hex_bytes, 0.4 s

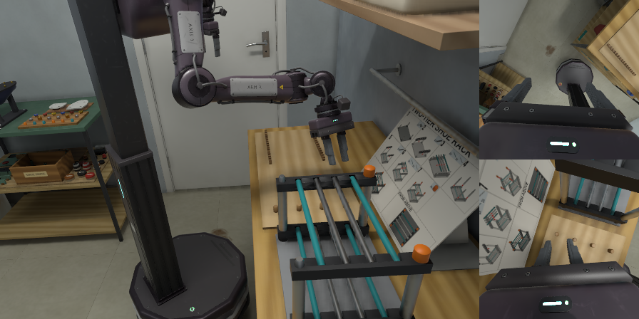R 235 478 805, 16 90 -40, -93 0 -37, 31. L -149 300 1466, 0 100 0, 56 0 -83, 110. Base. Camera 634, -4 49 87, 100 8 0

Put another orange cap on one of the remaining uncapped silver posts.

3AE7578E590B8A45CAA2E800800800800800800000800800800
